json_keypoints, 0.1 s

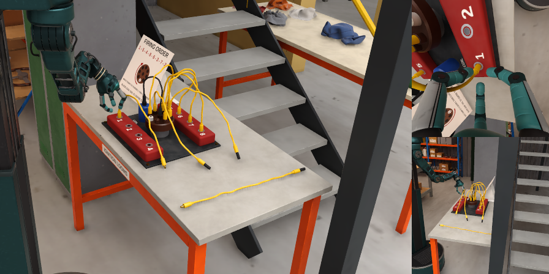R 245 480 978, 23 17 -96, -92 35 -16, 29, tips 0 -24 152, 19 11 153, -19 11 153. Base. Camera 270 -1473 1952, 17 85 -50, 99 -16 6
{"arm": {"points": [217.5, 459.7, 1093.0, 267.5, 471.8, 981.8, 221.8, 489.0, 974.1], "thumb": [0.0, -24.2, 152.3], "index": [19.5, 11.2, 152.9], "middle": [-19.4, 11.2, 152.8]}, "base": [0.0, 0.0, 0.000]}

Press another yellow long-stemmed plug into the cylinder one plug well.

{"arm": {"points": [207.7, 452.1, 1119.4, 258.3, 463.6, 1008.3, 211.5, 481.2, 1000.3], "thumb": [0.0, -24.3, 152.2], "index": [20.5, 11.3, 152.9], "middle": [-20.5, 11.3, 152.9]}, "base": [-0.2, 0.0, 0.000]}
